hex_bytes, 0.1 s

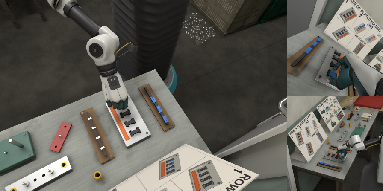R -36 648 315, 3 100 -5, 41 -6 -91, 13, tips 15 27 124, 15 66 126, 7 43 73, -10 40 65, -21 39 57. Base. Camera 684, 7 88 47, 100 -8 0

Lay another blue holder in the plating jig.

86C80B7CB7F37F5932E1280080080080080080080080080080080080080080180F800800800
